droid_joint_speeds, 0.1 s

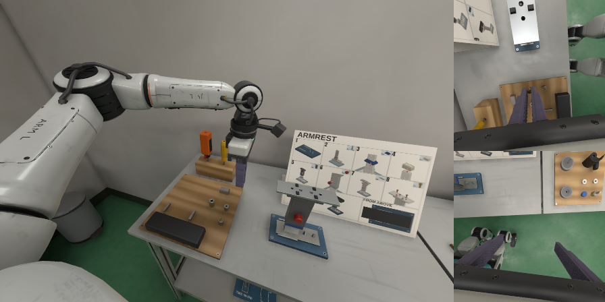R joints -8 115 31 111 -58 100 -148, 343 -375 271, 0 0 -100, 0 -100 0, 128. L joints 116 37 -109 95 -70 86 -25, 479 182 164, 0 0 -100, -98 -20 0, 10. Torso joints 318. Base. Head 30 32. Camera 148 44 499, 74 42 -53, 49 -87 0

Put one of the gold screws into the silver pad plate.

[0.01, 0.03, 0.02, -0.03, 0.03, 0.03, -0.01, 0.00, 0.17, -0.56, 0.17, -0.46, 0.30, 0.22, 0.13, 1.00, -0.017, 0.000, 0.000, 0.00, 0.00, 0.00]
